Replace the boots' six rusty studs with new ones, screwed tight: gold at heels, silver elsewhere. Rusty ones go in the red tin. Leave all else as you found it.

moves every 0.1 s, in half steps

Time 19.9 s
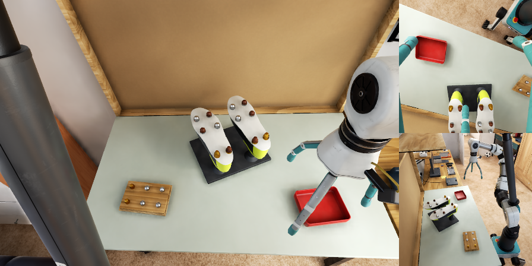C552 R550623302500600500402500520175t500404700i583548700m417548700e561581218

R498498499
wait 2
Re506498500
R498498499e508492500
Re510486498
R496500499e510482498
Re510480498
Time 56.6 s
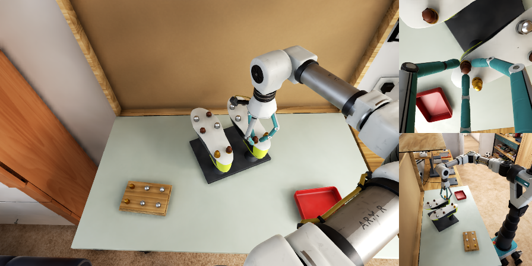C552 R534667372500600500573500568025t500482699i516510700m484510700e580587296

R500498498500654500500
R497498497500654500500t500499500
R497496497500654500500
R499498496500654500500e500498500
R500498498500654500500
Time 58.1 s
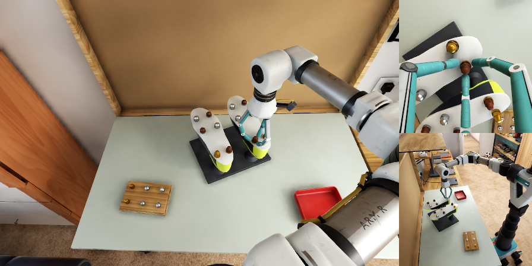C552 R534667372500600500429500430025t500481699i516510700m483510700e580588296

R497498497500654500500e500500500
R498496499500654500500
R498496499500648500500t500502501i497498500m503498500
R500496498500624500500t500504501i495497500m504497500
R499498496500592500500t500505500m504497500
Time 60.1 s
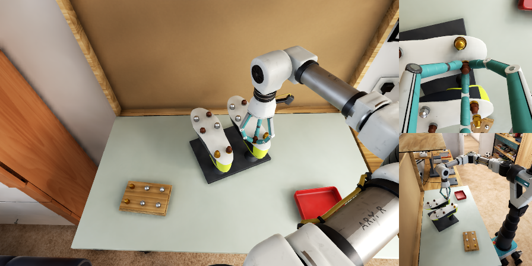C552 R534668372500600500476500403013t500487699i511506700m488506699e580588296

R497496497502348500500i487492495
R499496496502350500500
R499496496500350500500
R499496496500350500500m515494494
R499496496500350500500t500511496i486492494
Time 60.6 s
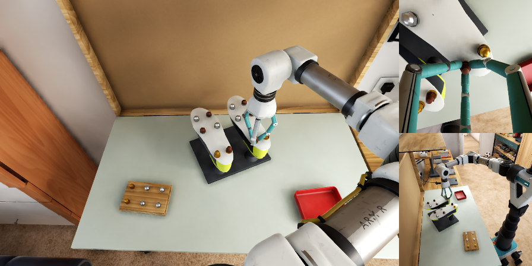C552 R534668372500600500570500429013t500487699i511506700m489506699e580588296

R499496496500350500500e500498500
R499496496500350500500
R499494496500348500500
R499496496500348500500
R499494496500348500500
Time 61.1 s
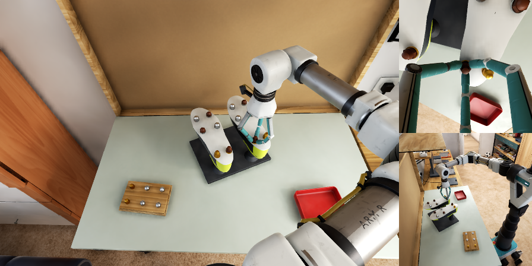C552 R533667372500600500598500522013t500487699i511506700m489506699e580588296

R499496496500350500500
R500494498500350500500e500498500
R500494498500350500500
R500494498500350500500
R500496498500356500500
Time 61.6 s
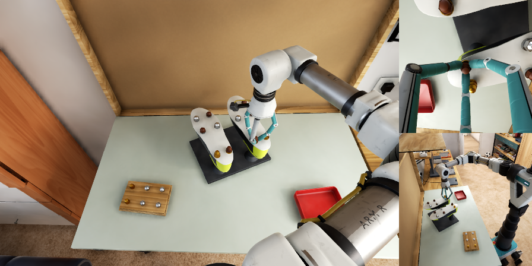C552 R534667372500600500533500594013t500488699i512506700m489507699e580588296

R500496498500394500500
R500496498500438500500
hold
Rm513492495
hold
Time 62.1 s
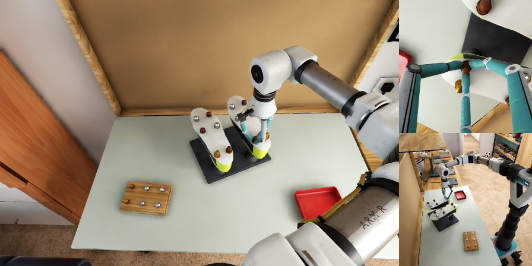C552 R534667372500600500487500599013t500488699i512506700m489507699e580588296

hold
R497496497500504500500t500508498i488494496m510494496
R497496497500510500500t500503499i496498499m504498499
R499496496500522500500t500499500i501500500m499500500
R499496496500540500500t500499500i501501500m499501500
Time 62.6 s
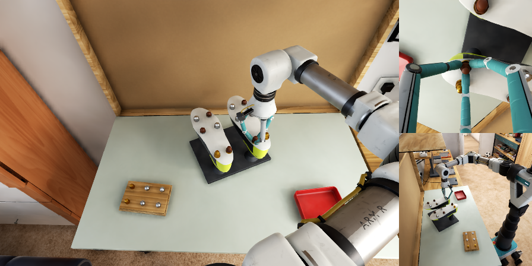C552 R534667372500600500494500600016t500486699i513507700m488507700e580588296

R500496498500572500500t500498500i501501500m498501500e502492500
R498496499502604500500t500498500i501501500m498501500
R498496499502628500500t500496500i503502500m497501500
R497496497500638500500t500498500
R499496496500644500500
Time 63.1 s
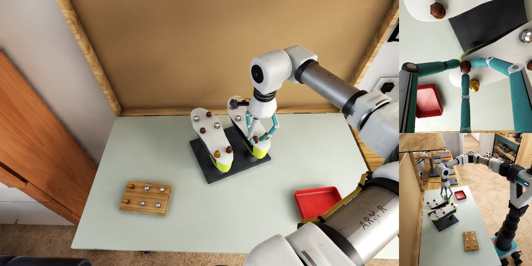C552 R534667372500600500562500579023t500483699i517509700m485509700e580587296

R499498496500644500500t500499500m499501500
R498498499500646500500i500501499
R498498499500644500500
R498496499500644500500t500499500m499500500
R500496498500644500500
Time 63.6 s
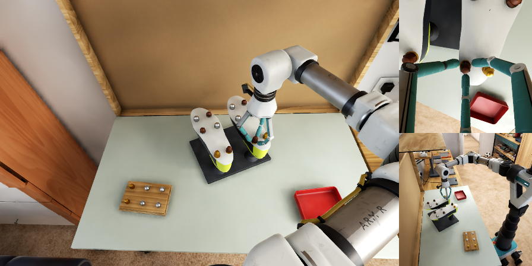C552 R534667372500600500600500493025t500481699i517510699m484510700e580588296

R497496497500646500500e500496500
R499498496500646500500
R497498497500646500500
R498498499500644500500
R498496499500644500500
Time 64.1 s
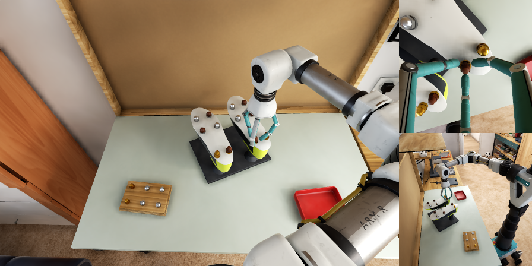C552 R533667372499600500550500413026t500481699i517510699m483509700e580588296

R500496498500644498500
R499496496500644498500
R497498497500646500500e500498500
R497496497500646500500
R498496499500640500500t500502500i498499500m503499500
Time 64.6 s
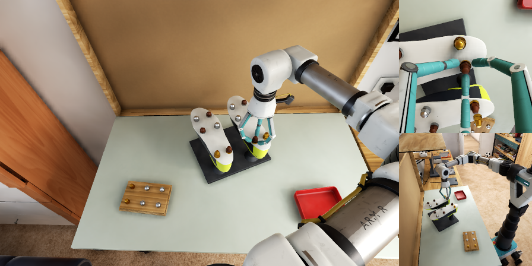C552 R533667372500600500456500410025t500481699i517510699m483509700e580588296

R499496496500616500500t500504500i496498500m505497500
R500498498500588500500t500504500
R498498499500556500500t500504500i496498500m505497500
R498498499500532500500t500504500i496498500m501500499
R497498497500510500500t500504500i496498500
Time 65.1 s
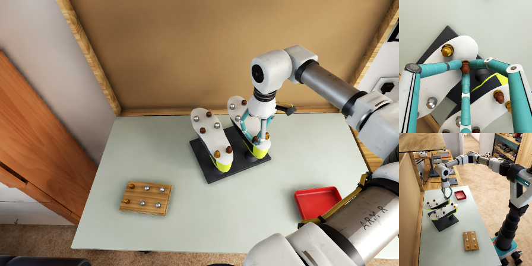C552 R534667372500600500418500442015t500486700i512507700m488508700e580588296

R499498496500486500500t500502499i498498499m504497498
R499496496500444500500t500505498i493496497m510493497
R497496497500402500500t500507497i491495496m512492496
R498496499500370500500m512494496
R500496498502354500500e502494500
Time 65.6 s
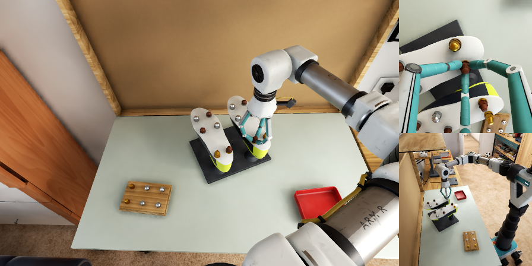C552 R534667372500600499456499410013t500487699i511507699m488506699e580588296

R499496496502350500500i492494497
R499496496502348500500
R499496496500348500500
R498496499500346500500
R498496499500346500500
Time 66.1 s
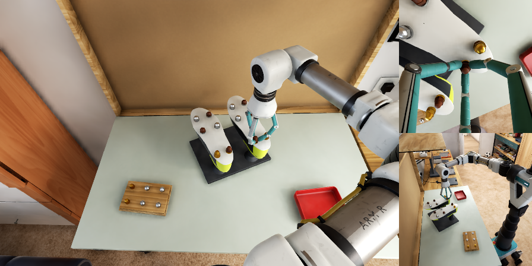C552 R534667372500600500554500416013t500487699i511507699m488506699e580588296

R497496497500346500500m511496497
R499496496502348500500
R499496496502348500500e501496498
R499496496502348500500
R500496498500348500500
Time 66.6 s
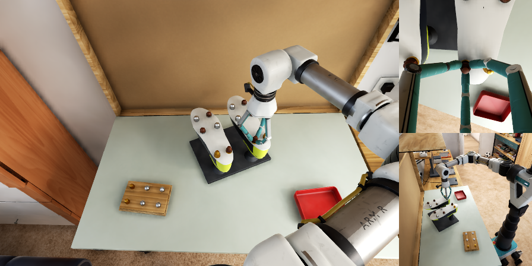C552 R534667372500600500600500502013t500487699i511507699m489506700e580588296

R498496499500346500500
R498496499500354500500
R497492497500392500500
R499490496
R499490496500474500500t500508498i489495496m511493496
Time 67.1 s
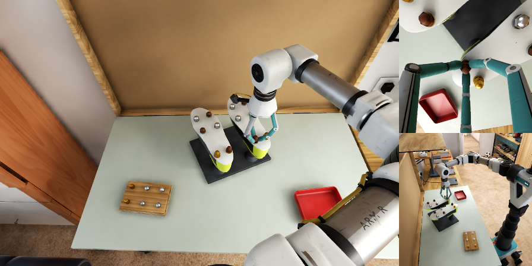C552 R534666372500600500571500571013t500487699i512506699m490507700e580588296

Rt500507498i490496496m509494496
R498496499
Rm509494496
hold
hold
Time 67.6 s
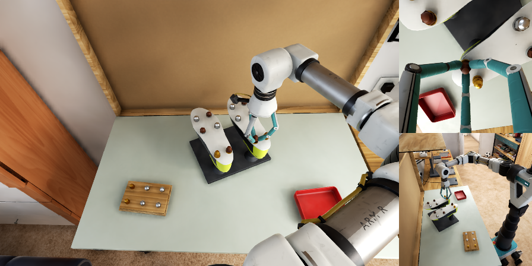C552 R534666372500600500569500572013t500487699i511507699m489507700e580588296

R499490496
R502480493500504500500t500505498i492496497m508494497
R514470484500516500500m507495497
R530466472500532500500i493497498m507495498
R557472450500558500500t500505499i494497498m507496498
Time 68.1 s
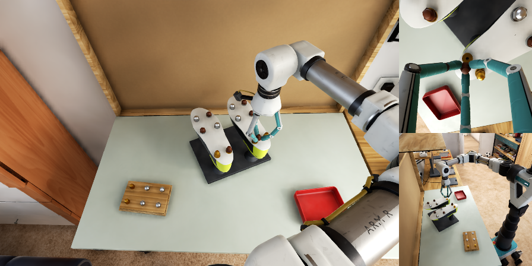C552 R536662370500600500576500565014t500487699i511507699m489507700e582587294

R578484433500582500500
R595504420500600500500t500504499
R601522412500610500500i494497498
R605536411500614498500
R605546411498616499500
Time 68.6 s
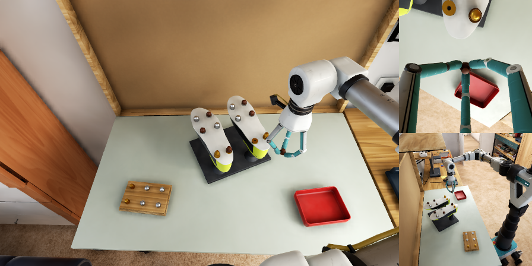C552 R555665355500600500600500503014t500487699i512507699m489507700e590586275

R603550412500616498500m506496498e526496392
R603554412500616500500i494498498e521498396
R603554412500616500500e514498400
R602554414500614500500e509498407
R598554415500612500500
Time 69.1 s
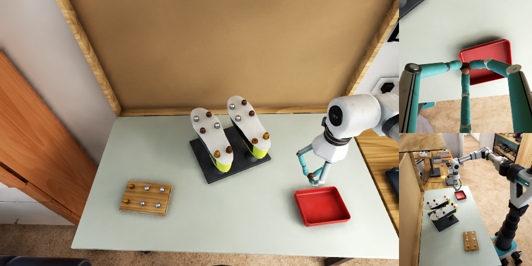C552 R576676338500600500573500431014t500487699i511507699m488507700e593585254

R591550421500604500500
R574540436500586498500
R554528451500562498500
R530514472500536498500
hold
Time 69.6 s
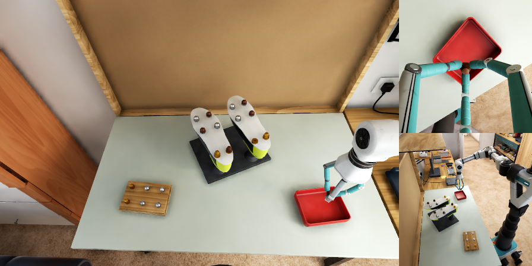C552 R589683328500600500532500405014t500487699i511507699m488507700e594583243

hold
R500498498500502500500
hold
hold
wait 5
R507510496502522500500
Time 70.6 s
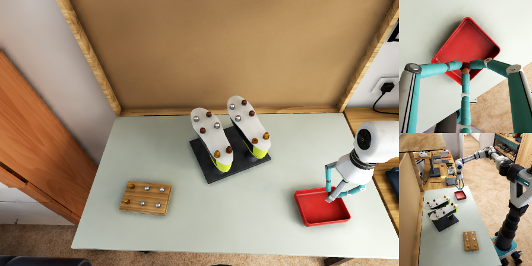C552 R589683328500600499530499405014t500487699i511507699m488507700e594583242

R519524493502546500500
R538548486500580500500e500506502
R549566481500602500500e501508510
R547582482500600500500e501514520
R537590484500580500500i495497498m507496497
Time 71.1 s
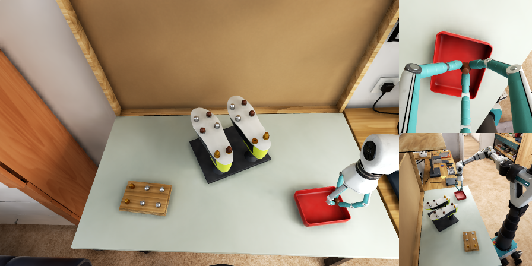C552 R596695325500600500477499403014t500487699i511507699m488507700e594584243

R522586490500548500500i494496498m508496497
R511574493i495497498m507496497
R501554498m506496498
R500534498t500503499i496498498m504497498
Rt500501500i498499500m502499500
